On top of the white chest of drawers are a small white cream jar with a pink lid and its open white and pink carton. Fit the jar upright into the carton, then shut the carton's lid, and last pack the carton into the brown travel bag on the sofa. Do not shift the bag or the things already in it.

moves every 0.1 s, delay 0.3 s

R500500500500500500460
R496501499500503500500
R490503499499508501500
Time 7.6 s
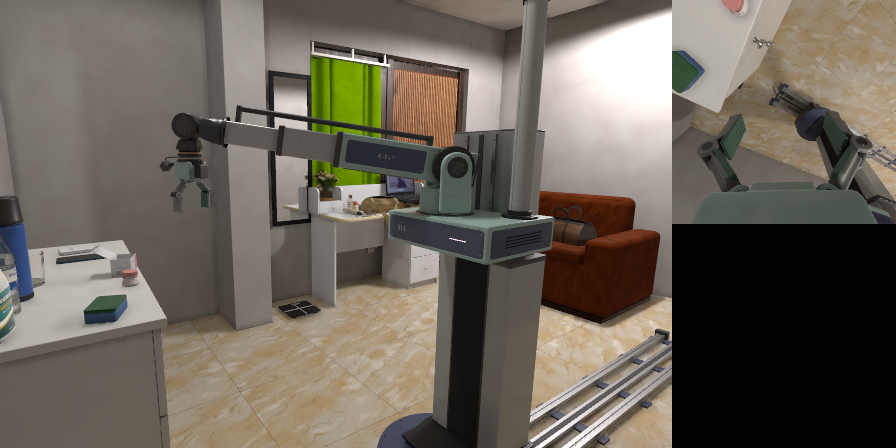C510 R398536527498600501538499593096e423483527

R485505498498517501500
R482505498496528502500
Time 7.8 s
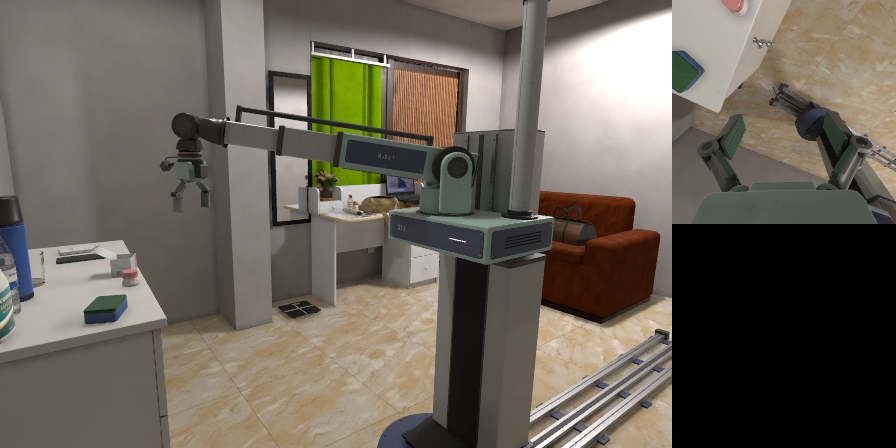C510 R398536527498600501538499593093e423483527

R481505497494541502500
R481505497492552502500
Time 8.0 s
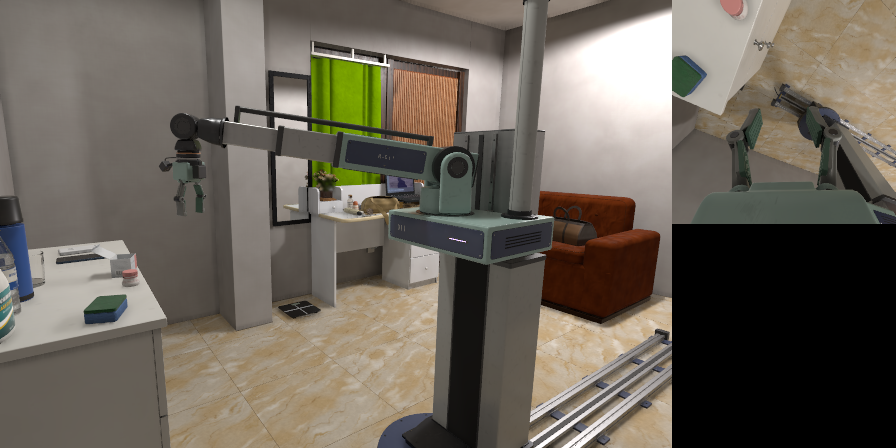C510 R396537527498600501542500591056e422483527

R480506497491561501500
R480506497489566500500
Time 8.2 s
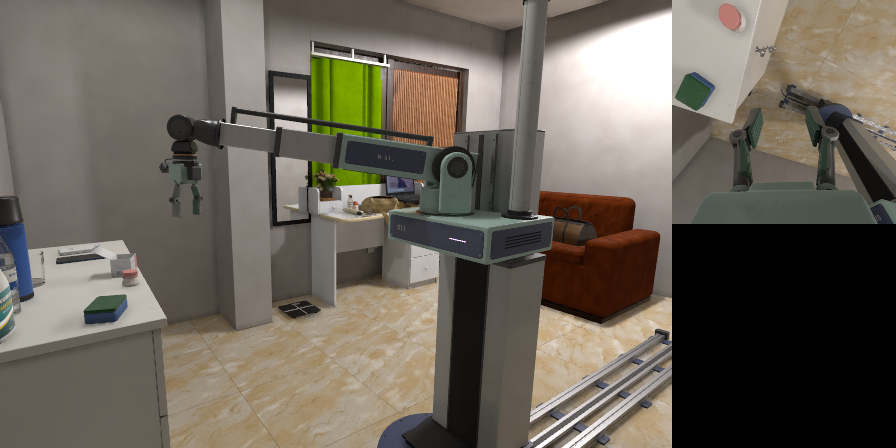C510 R393538526497600499556502583056e420484527

R480506497488569499500
R481506497487569498500
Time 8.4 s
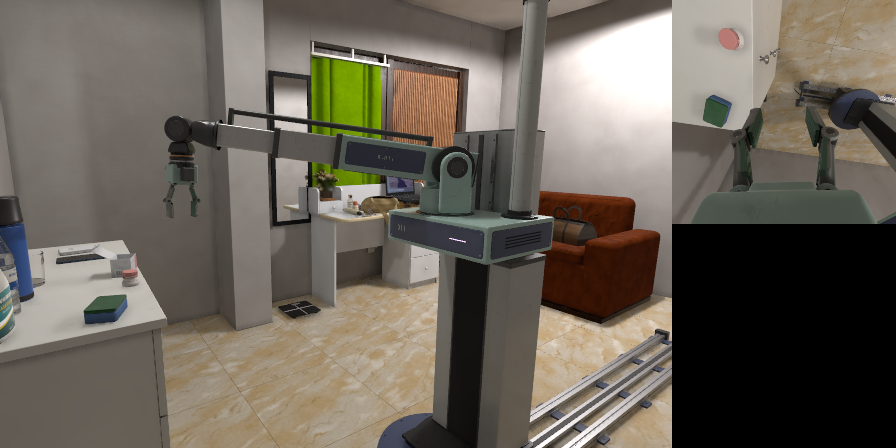C510 R391538526496600497572505569056e418485528

R481506497486569497500
R481505497485569496500
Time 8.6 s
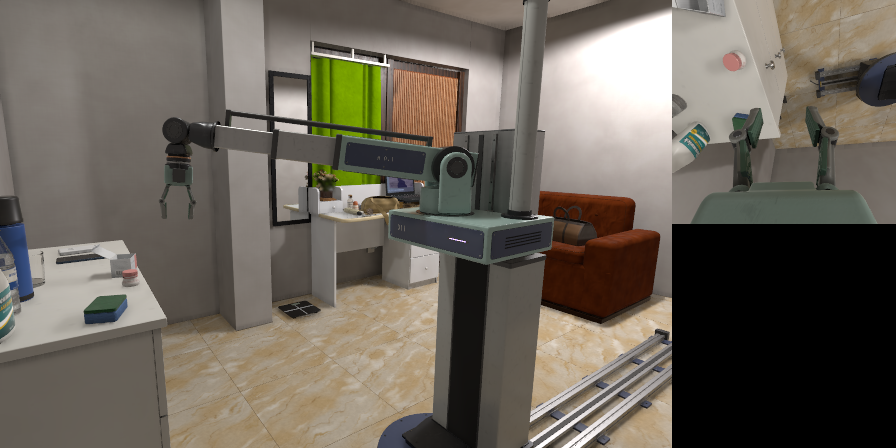C510 R387539525493599492595509530056e416486529

R480505497484569494500
R480505497483569492500
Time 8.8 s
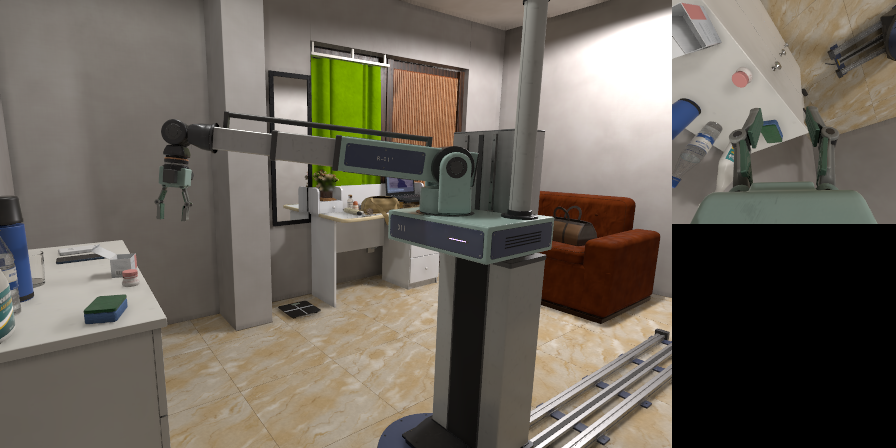C510 R384540525491599489600509501056e414487531

R480506497482569491500
R481507497482568490500
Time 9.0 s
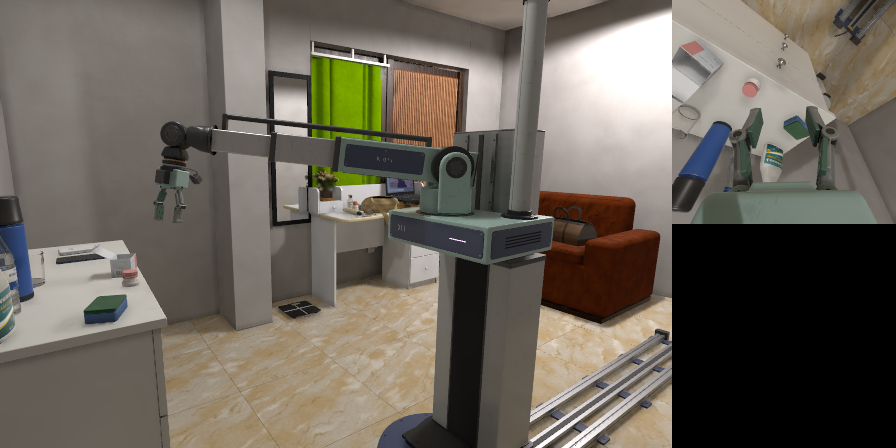C510 R380541524487598484589504454056e413488532

R482507498481567489500
R482508497480567488500
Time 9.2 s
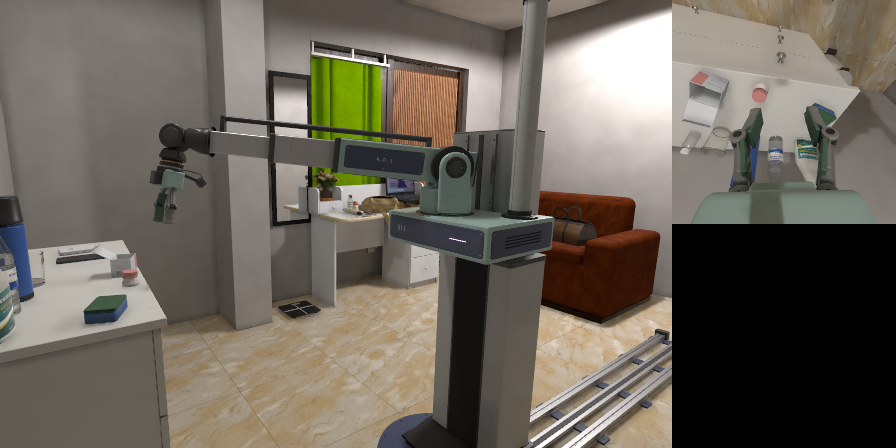C510 R377542524485597481565495424056e411489534

R483509498478566487500
R483509497477566486500
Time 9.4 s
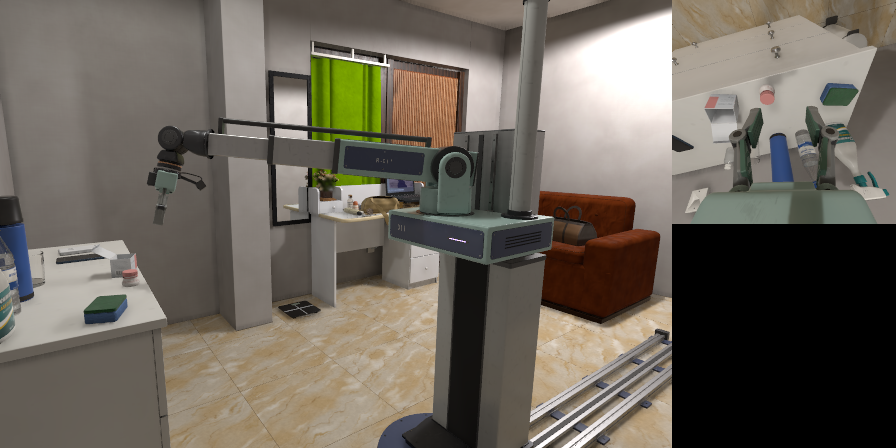C510 R374543523482596477532484407056e410491535

R484510498476565484500
R484510498476565483500
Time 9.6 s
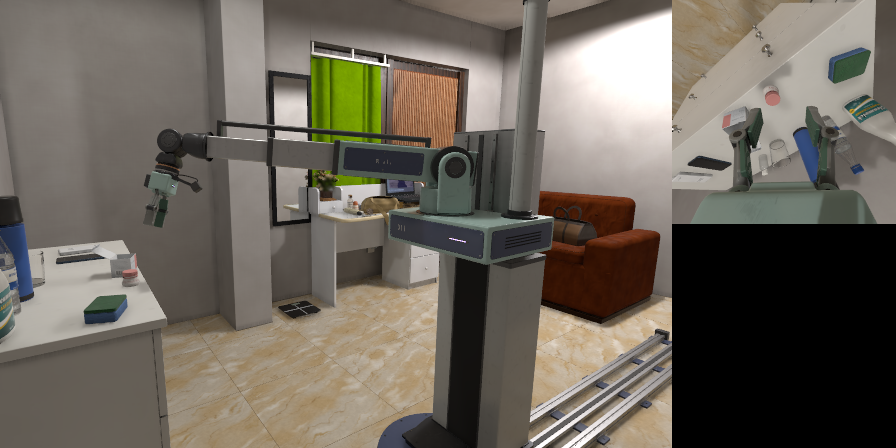C510 R372544523480595475504475403056e408492537

R485511498475564482500
R486511498474563481500
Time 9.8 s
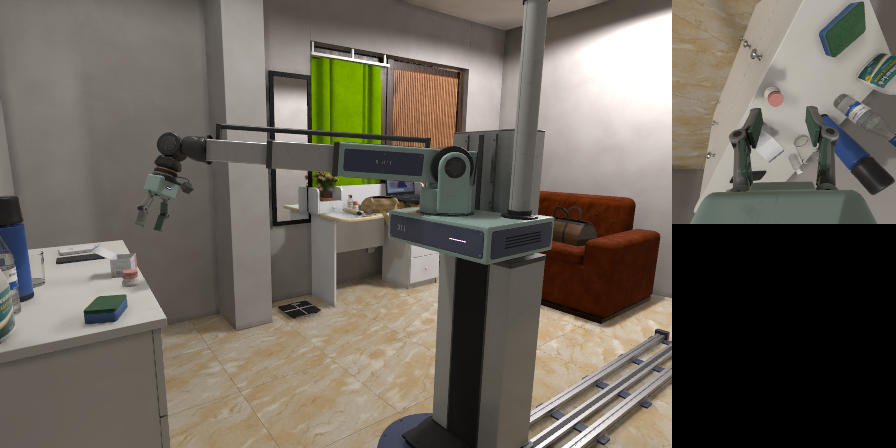C510 R368546522476592470459462417056e407495538

R486512499473562480500
R487513499472561479500
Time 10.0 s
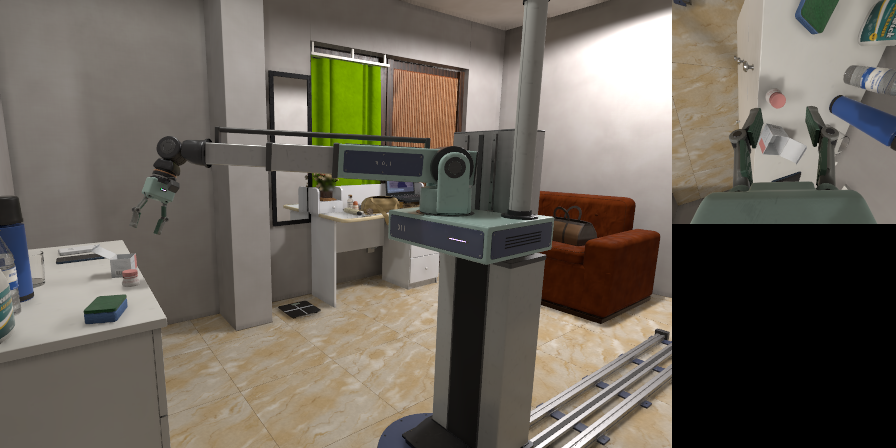C510 R366547522474591468436459435056e406497539

R488514498473557479500
R489514498475551481500
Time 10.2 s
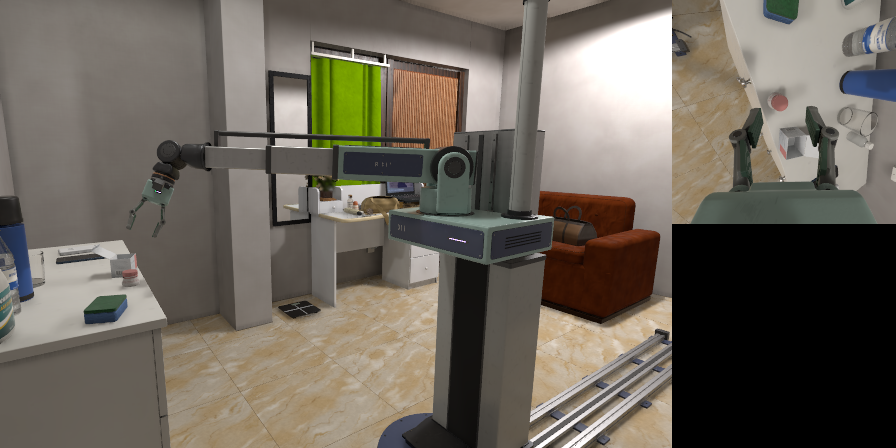C510 R364550522470588464411461477056e405500541

R490513499479542484500
R490514499483532488500
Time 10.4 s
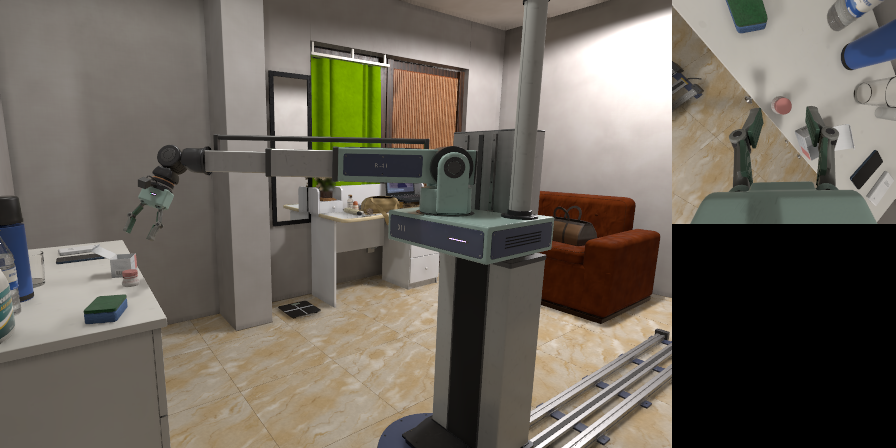C510 R361552522468586461405471514056e405502542

R491514500489521492500
R491515500494511495500
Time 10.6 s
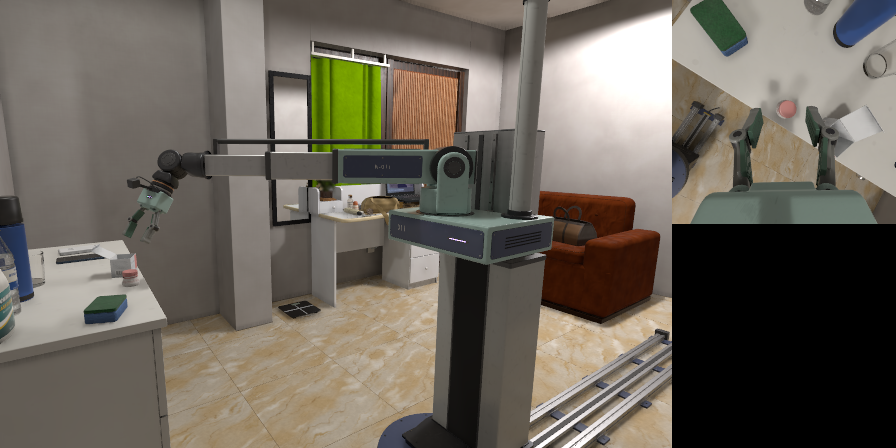C510 R360554521465584458411485543056e404506543

R492514500
R493514500
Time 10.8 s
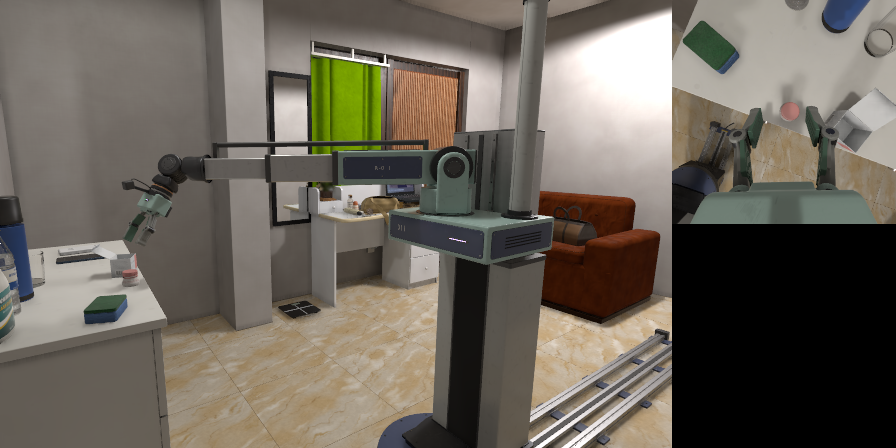C510 R358556521464582457420495559056e404508544

R495511500
hold
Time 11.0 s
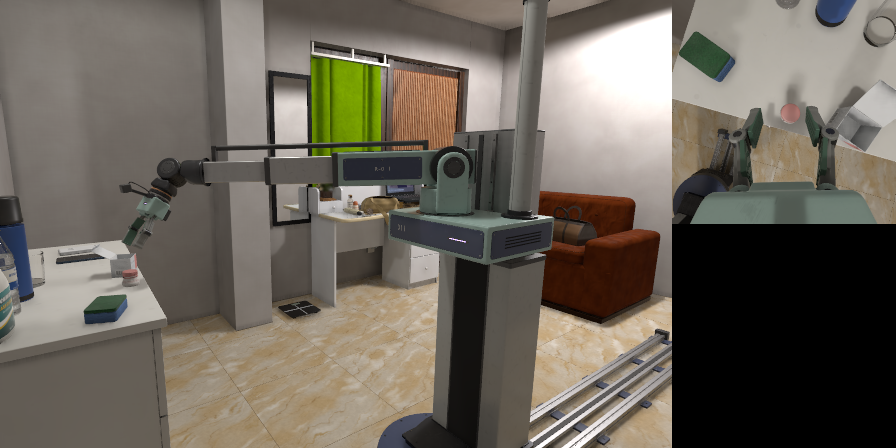C510 R357558521463582456423499563056e403511544

hold
hold
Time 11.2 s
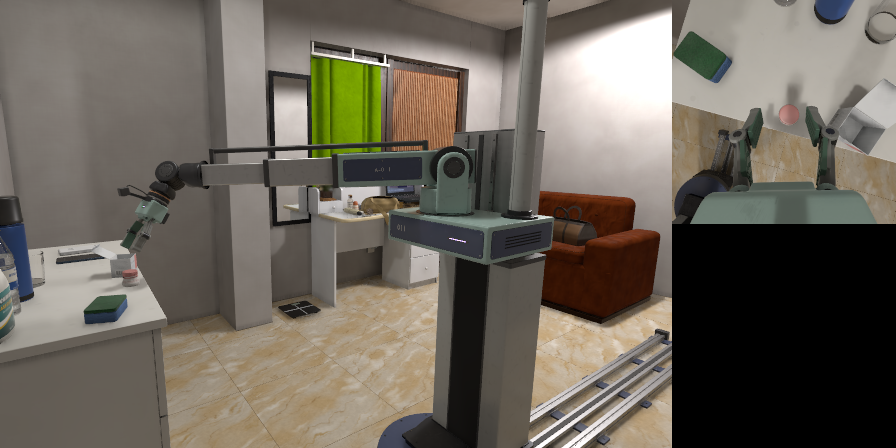C510 R355561521463582456423500564056e401513544

R499502500
R497509499
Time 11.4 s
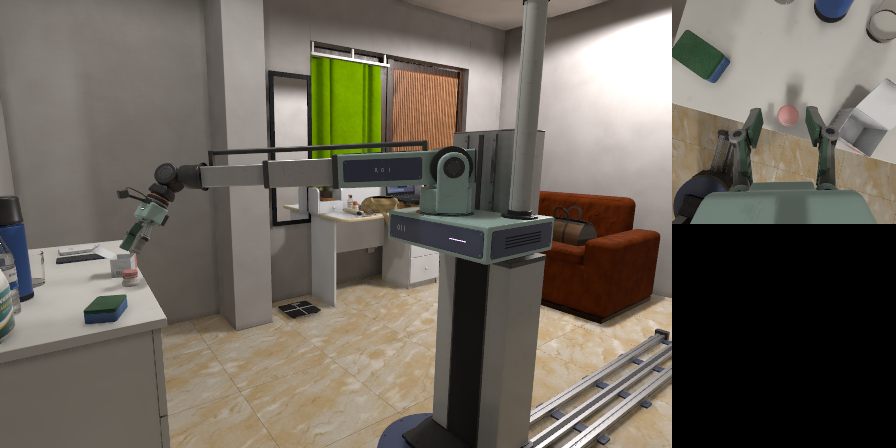C510 R355562521463582456423500564056e401514544

R495518499
R494527498499500501500
R493532499
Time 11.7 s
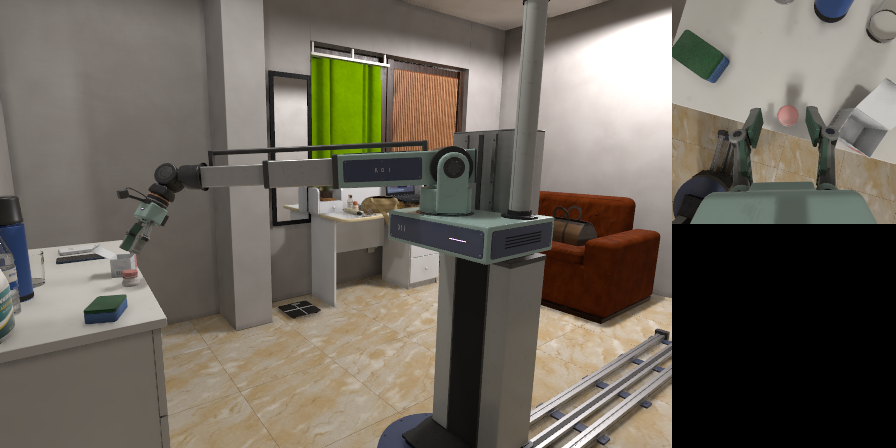C510 R355562521463582456423500564056e401514544

R495531499
R497524499500501500500
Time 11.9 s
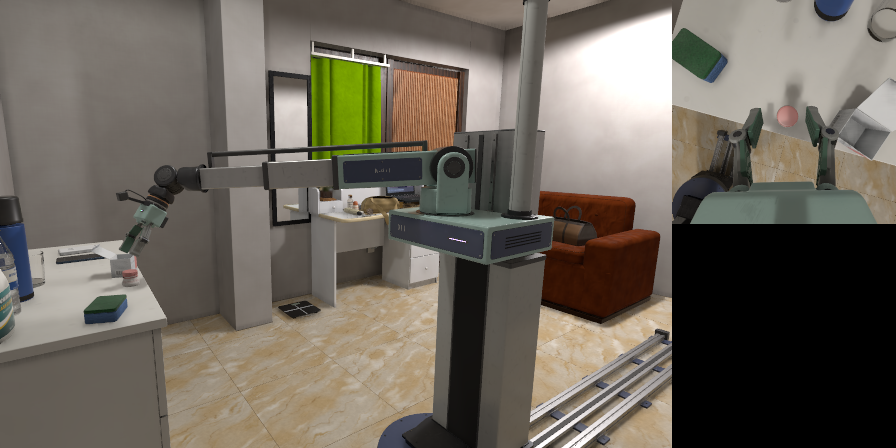C510 R355563521463582456423500564056e400516544

R499515500
hold
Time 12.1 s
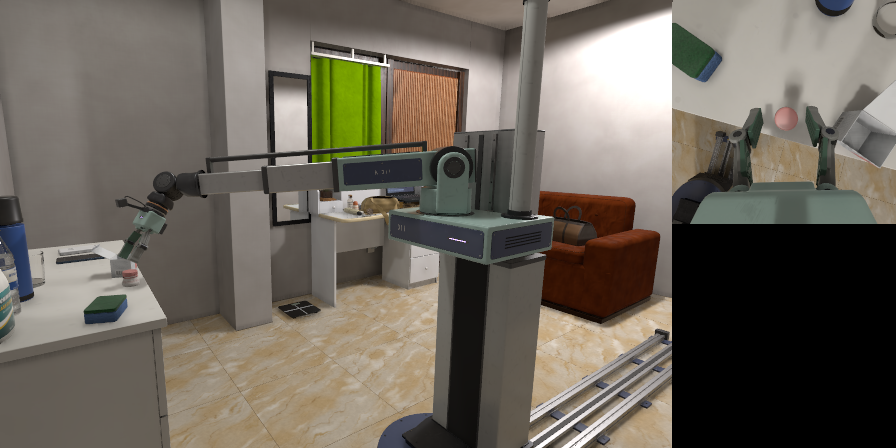C510 R353569521463582456423500564056e399521544

hold
R500501500500500500478
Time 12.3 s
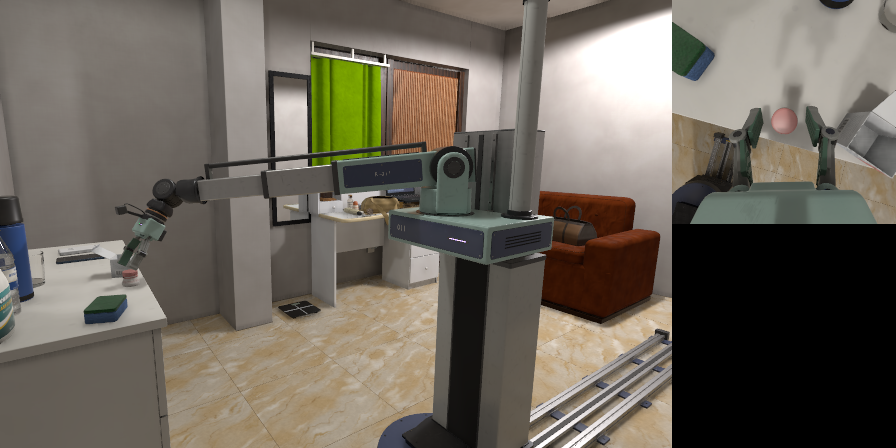C510 R352574520463581456424500564056e399525544

hold
hold
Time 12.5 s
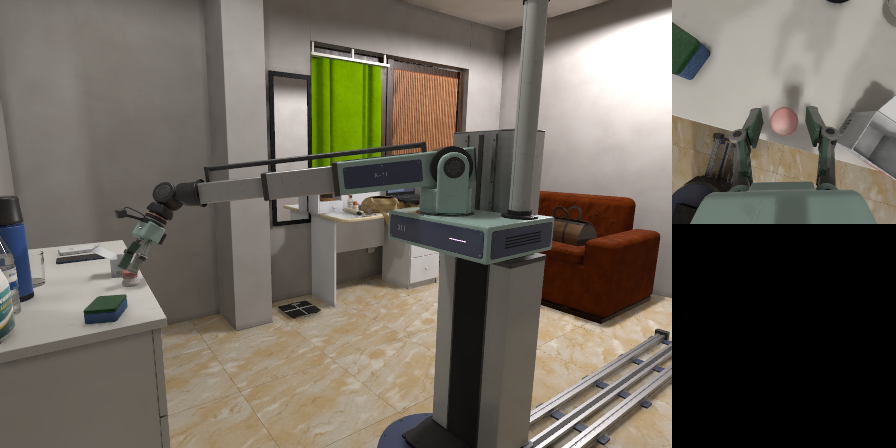C510 R352576520462582456424500565056e399526544

hold
R500500500
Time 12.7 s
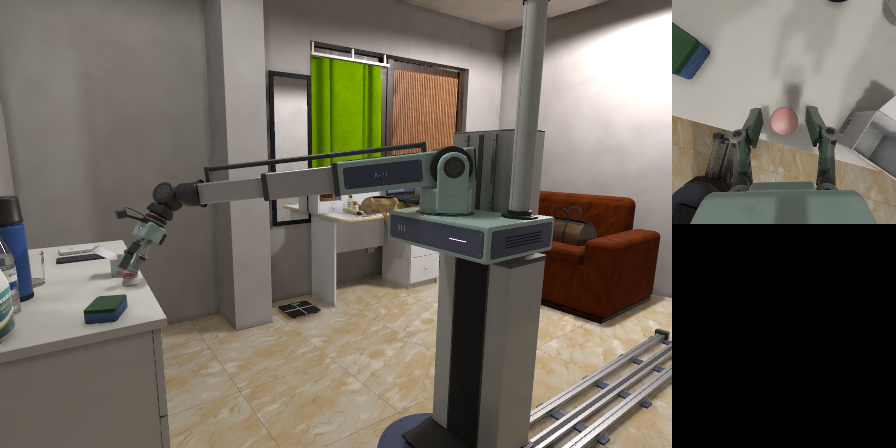C510 R352576521462582456424500565056e399526544

hold
hold
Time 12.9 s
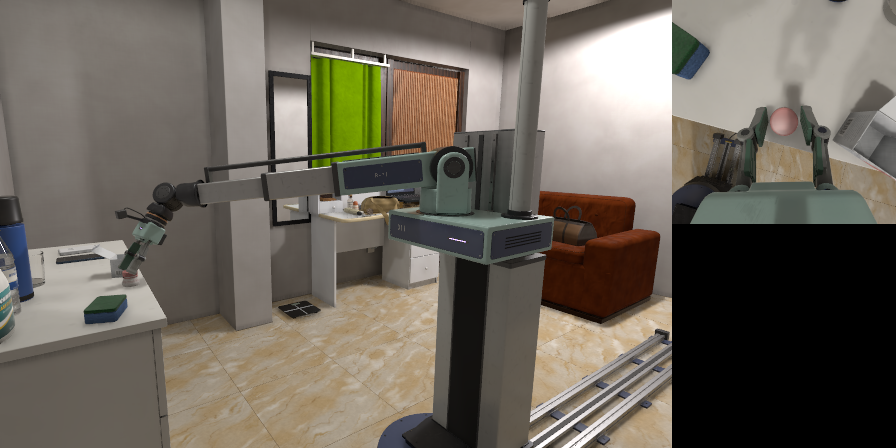C510 R352576520462582456424500565037e399526544

hold
R500490500
R500480500
R498466504
R494458509
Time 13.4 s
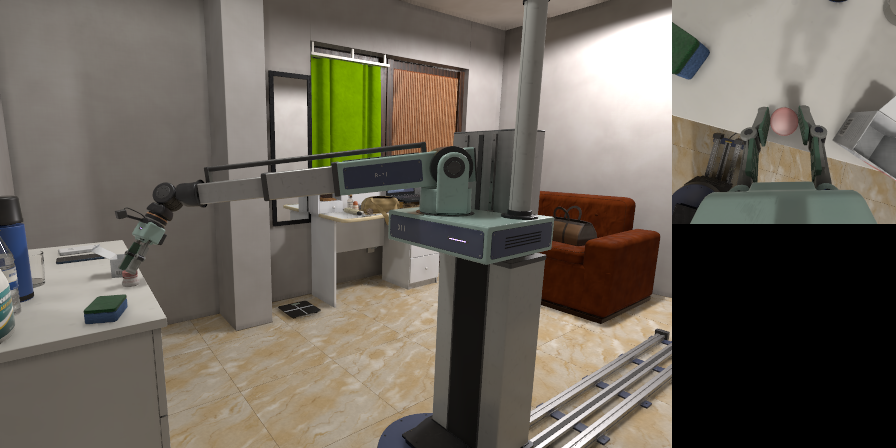C510 R352576520463582456424500565037e398526544

R486457520
R478461531500499500500
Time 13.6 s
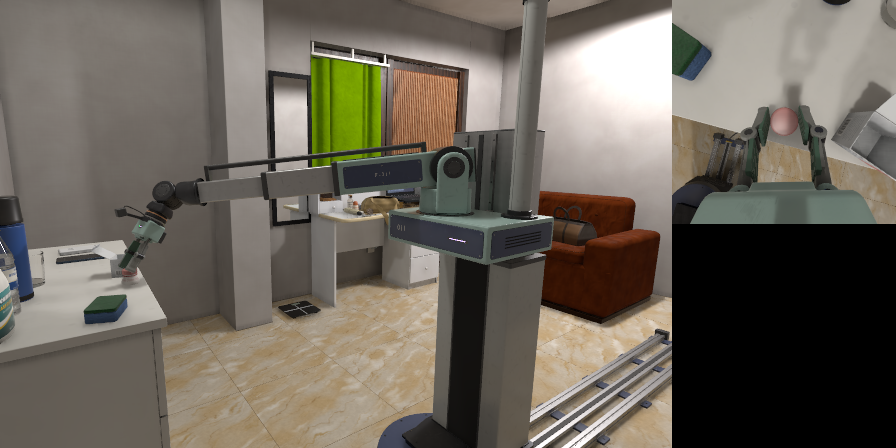C510 R352573520463582456424500565037e398524544

R471475542
R467487547500498500500
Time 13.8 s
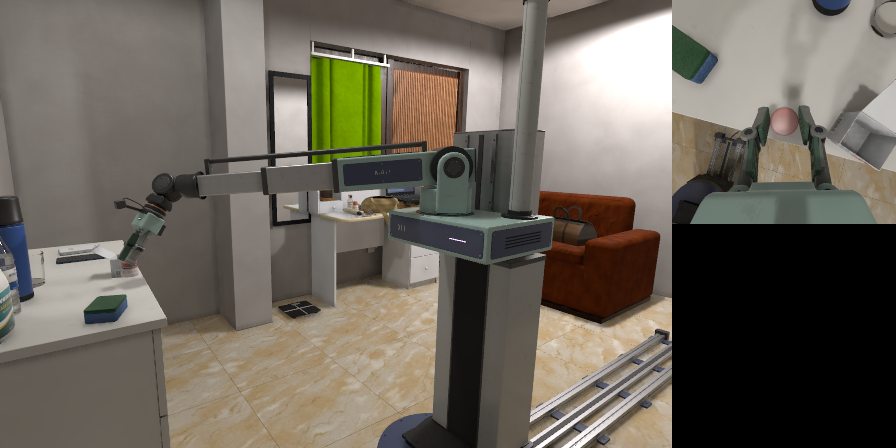C510 R352567521462582456424500565037e398519545

R468496546
R472499541
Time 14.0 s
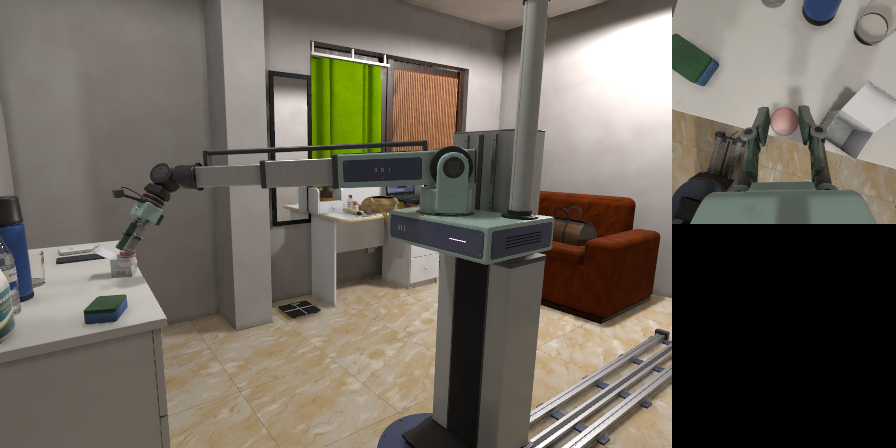C510 R349560526463582456424500565037e395513548

R479500532501499500500
R485501523
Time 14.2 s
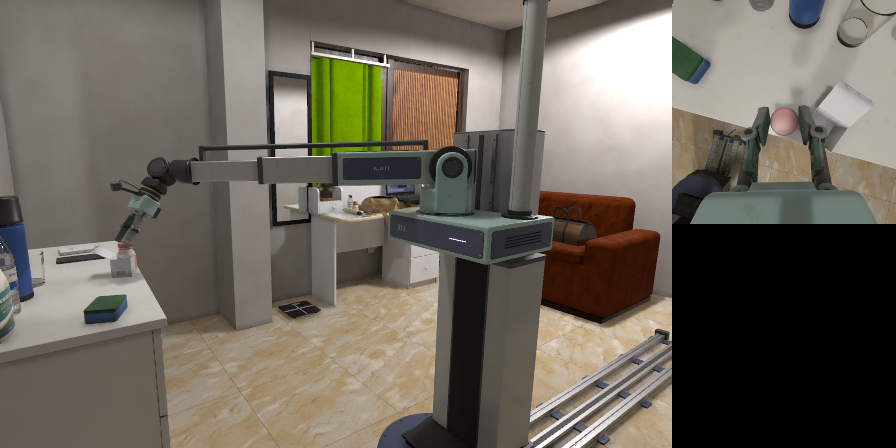C510 R345558531463582456423500564037e390510555

R491500513
R495500507
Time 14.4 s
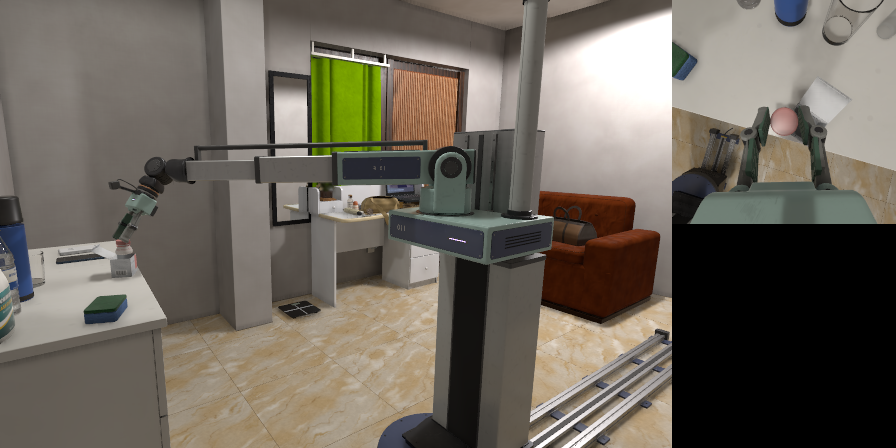C510 R339557540464582455423500563037e384510562

hold
hold
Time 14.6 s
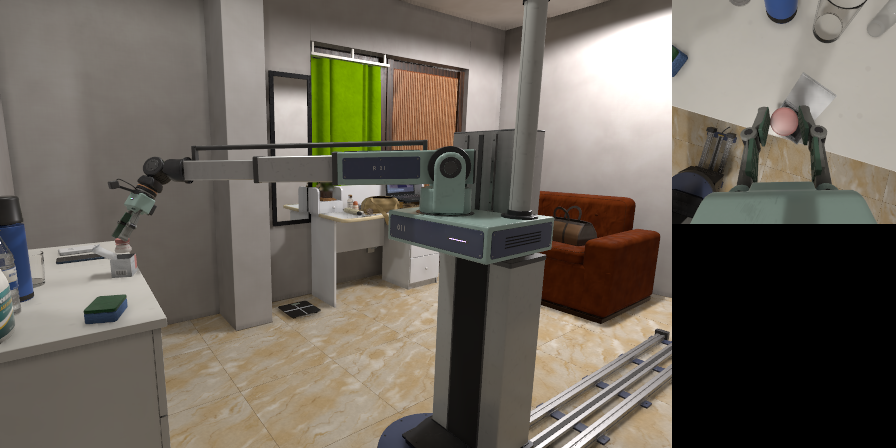C510 R336557544464582456422500563037e381510565

R500500500
hold
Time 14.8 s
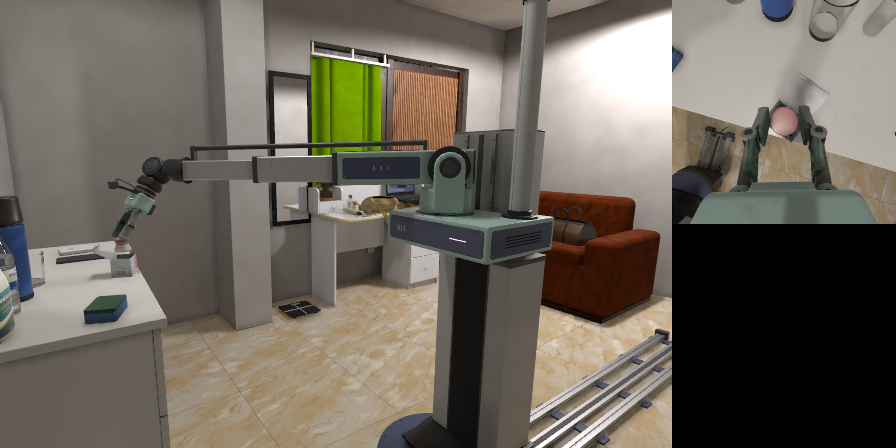C510 R335557546464582456422500563037e380510567

R500504500
R500512500499500500500
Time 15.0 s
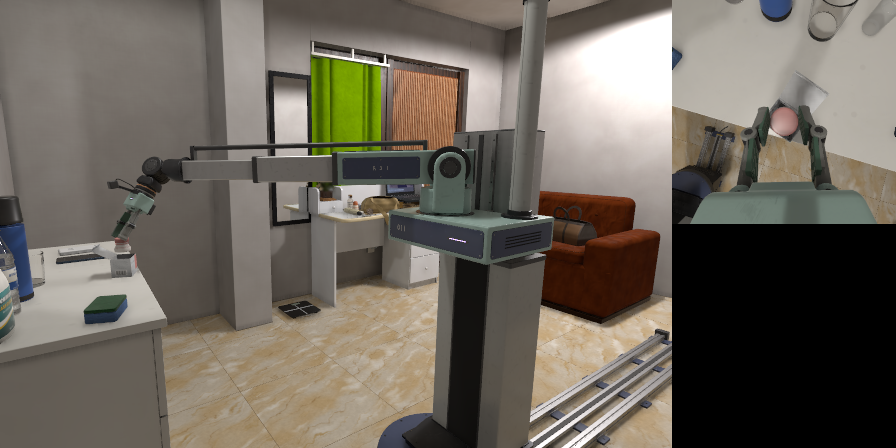C510 R335557546464582456422500563037e380510567

R500520500
R500525500
R500527499
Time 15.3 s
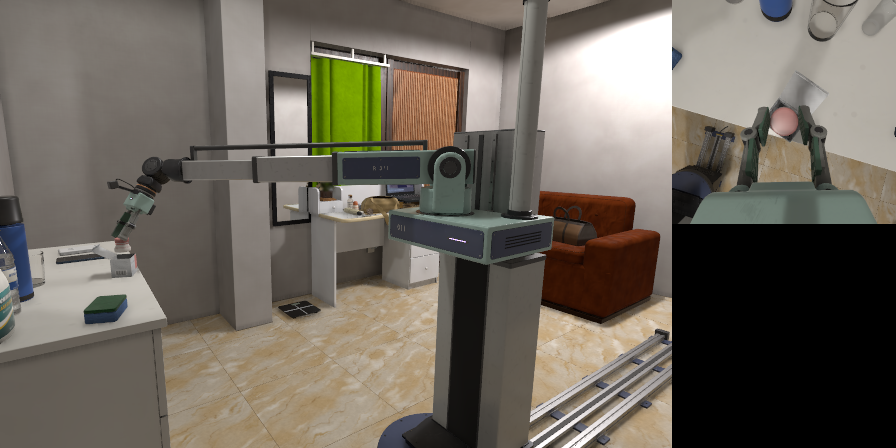C510 R335557546464582456422500563037e380510567

R500526499
R500522500
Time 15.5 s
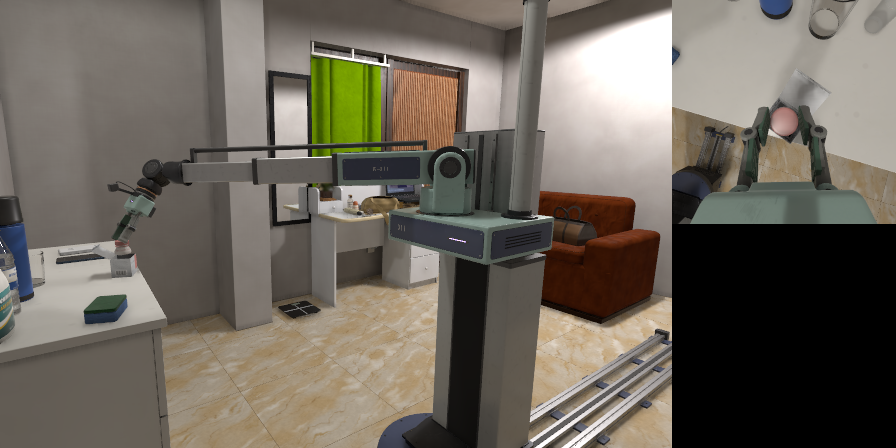C510 R335560546464582455422500563037e380513567

R500518500
R500512500
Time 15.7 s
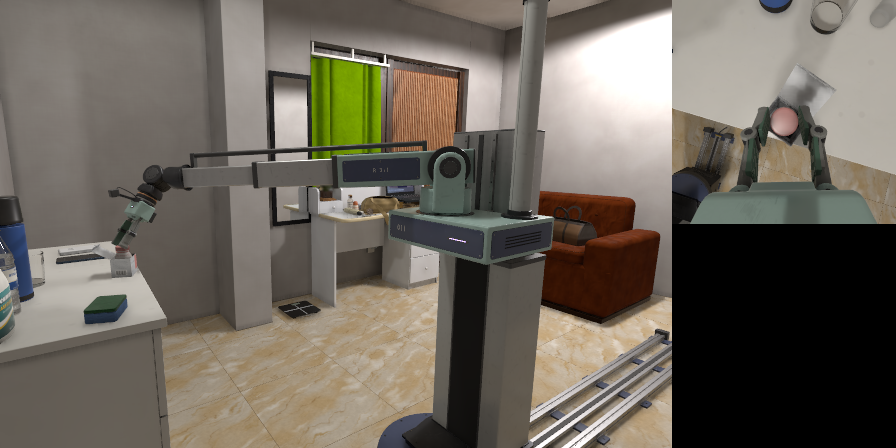C510 R335565546464582455422500563037e380517567

hold
hold
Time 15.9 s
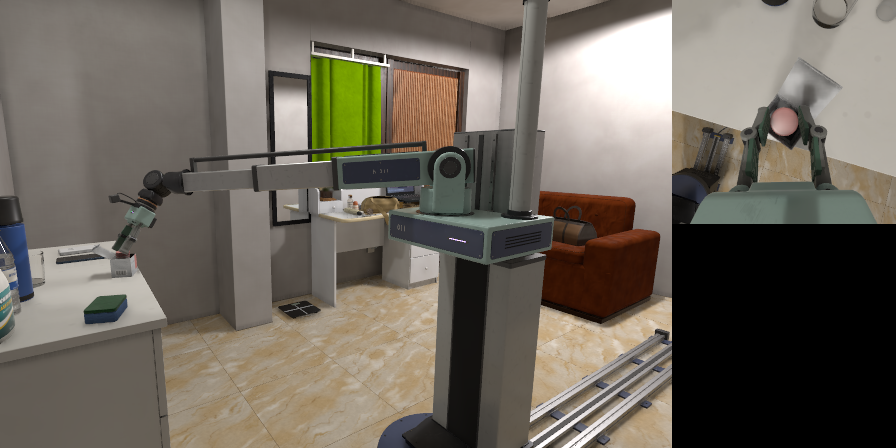C510 R335568546464582455422500563037e380520567

hold
hold
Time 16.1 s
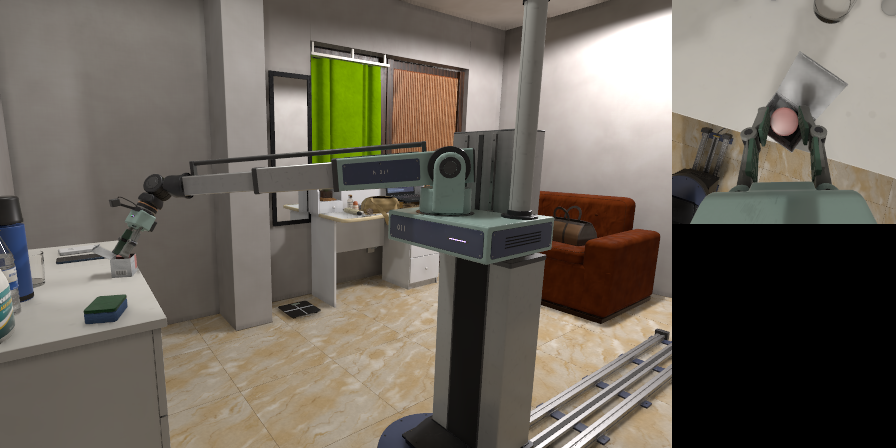C510 R334571546464582455422500563037e380523567

R500500500500499500510
R500500500500499500504
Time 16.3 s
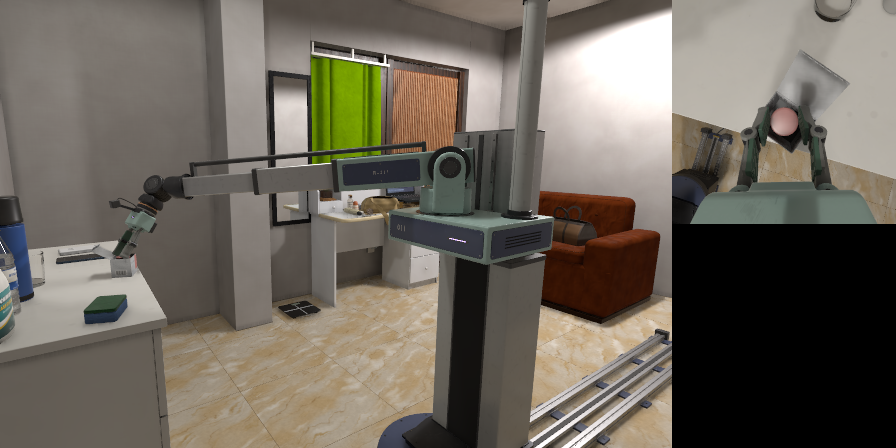C510 R334572546464582455422500563037e380523567

hold
hold
hold
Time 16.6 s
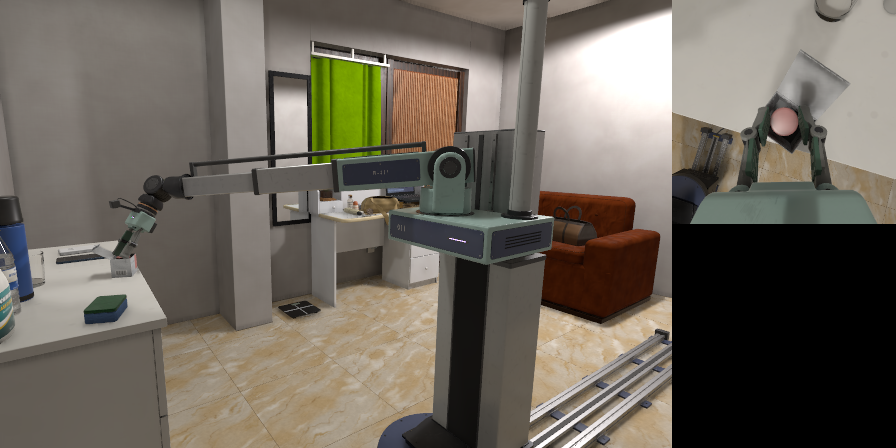C510 R334572546464582455422500563037e380523567

hold
R500495500
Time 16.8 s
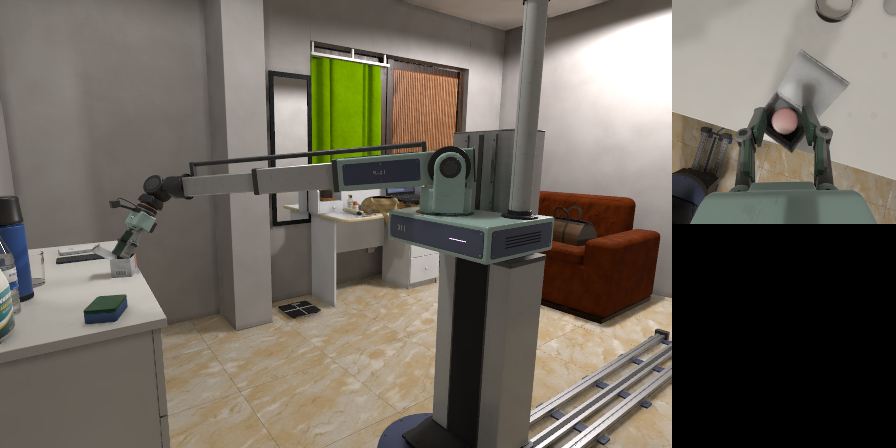C510 R335572546464582455422500562047e379523567

R500487500
R498477500
R495470499
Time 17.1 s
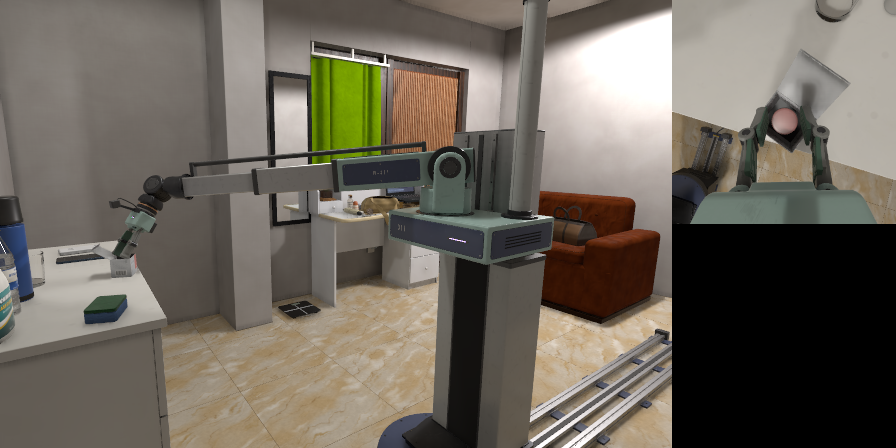C510 R334572546464582455422500562042e379523567

R492470498
R492475498
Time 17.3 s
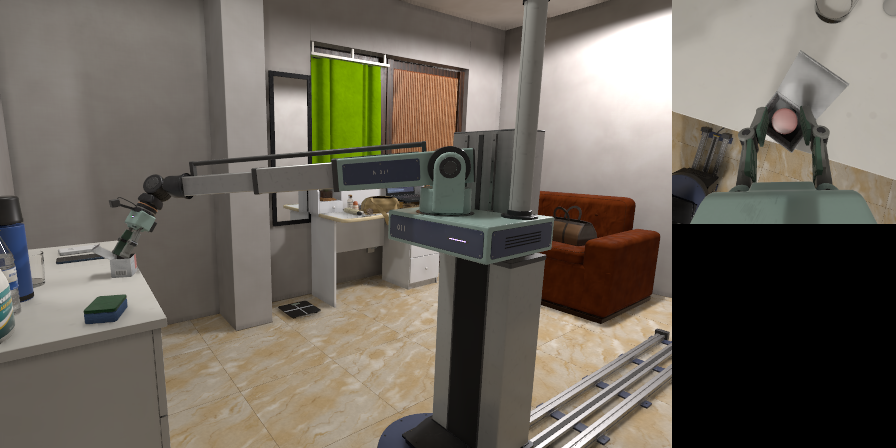C510 R334571546464582455422500562042e379522567

R494482498
R496490499
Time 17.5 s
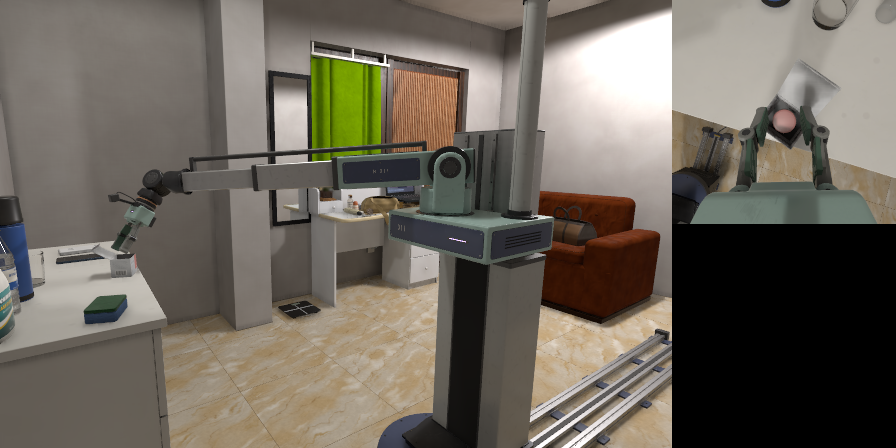C510 R334566546464582455422500562042e379518567

hold
hold
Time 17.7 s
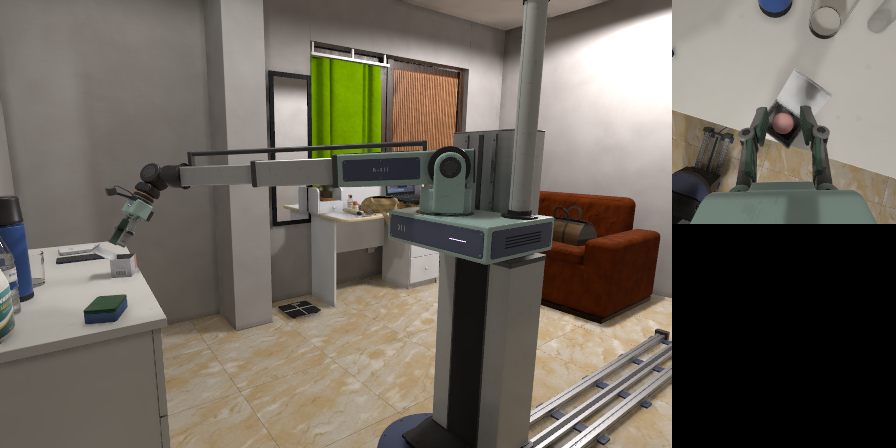C510 R333562546464582455422500562042e378514567

hold
R492498499503501497460
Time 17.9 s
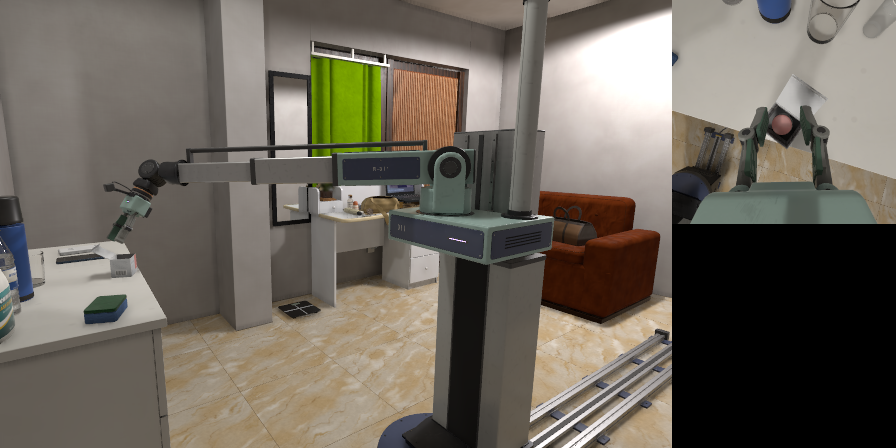C510 R332559545464582455422500562042e377512567

R484498498507501494500
R474497496509500492500
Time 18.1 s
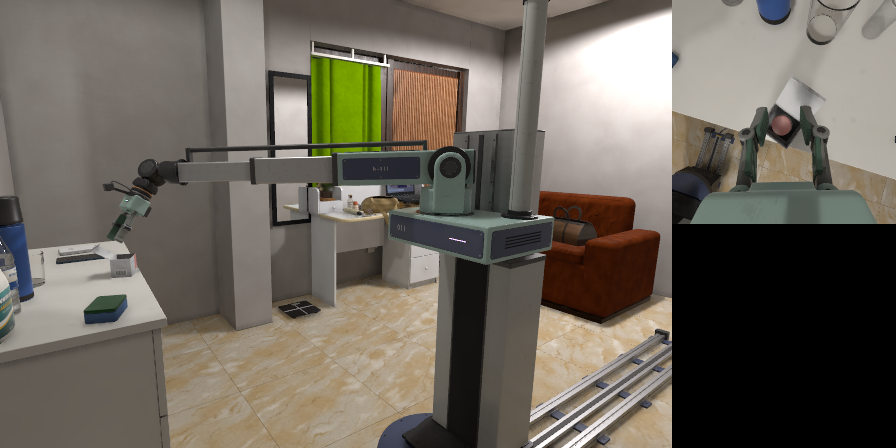C510 R332559545464582455422500562042e377512567

R467496495510500492500
R462494493511500492500
